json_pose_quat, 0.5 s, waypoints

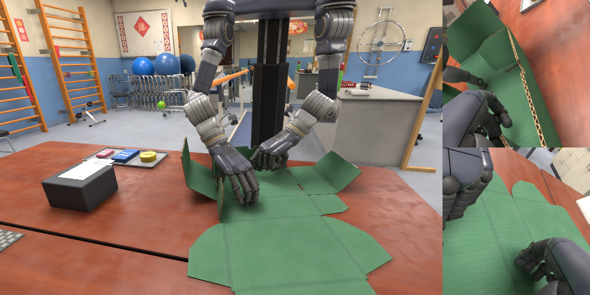R 539 -51 729, 3 2 -100, 50 87 4, 89, tips 2 -7 122, 21 97 125, 4 96 124, -12 90 121, -27 92 108. L 412 26 731, 3 -4 -100, -43 90 -5, 23, tips 20 -22 104, 16 -78 107, 6 -41 77, -10 -40 66, -22 -39 60. Base. Camera 1011 25 1052, -90 -23 -38, -24 97 -2
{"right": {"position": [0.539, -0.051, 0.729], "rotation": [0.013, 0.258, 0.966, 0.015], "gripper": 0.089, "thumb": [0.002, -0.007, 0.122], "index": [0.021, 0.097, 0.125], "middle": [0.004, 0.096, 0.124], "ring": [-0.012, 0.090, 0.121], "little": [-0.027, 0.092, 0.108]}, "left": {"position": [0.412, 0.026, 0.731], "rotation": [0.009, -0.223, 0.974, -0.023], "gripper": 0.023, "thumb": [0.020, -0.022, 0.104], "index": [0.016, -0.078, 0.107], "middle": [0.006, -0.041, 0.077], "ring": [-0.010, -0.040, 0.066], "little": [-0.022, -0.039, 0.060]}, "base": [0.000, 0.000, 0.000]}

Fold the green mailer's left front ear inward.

{"right": {"position": [0.533, -0.049, 0.717], "rotation": [0.000, 0.264, 0.965, -0.002], "gripper": 0.074, "thumb": [0.015, -0.002, 0.125], "index": [0.021, 0.096, 0.125], "middle": [0.004, 0.094, 0.126]}, "left": {"position": [0.393, 0.009, 0.728], "rotation": [0.003, -0.173, 0.985, -0.018], "gripper": 0.025, "thumb": [0.017, -0.016, 0.103], "middle": [0.007, -0.043, 0.074]}}
